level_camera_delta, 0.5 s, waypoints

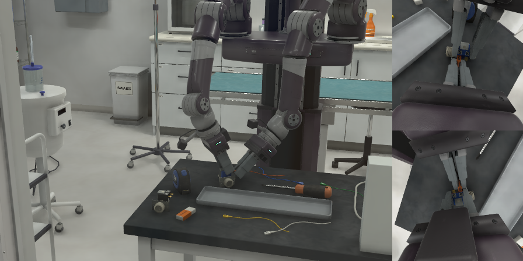R 93 581 1497, 41 90 15, 33 1 -94, 27. L 129 598 1501, -67 70 -24, -32 1 95, 8. Base. Camera 631, 0 30 95, 100 0 0

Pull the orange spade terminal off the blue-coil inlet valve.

R499503500500500500490 L516501506500500500492 B500500500
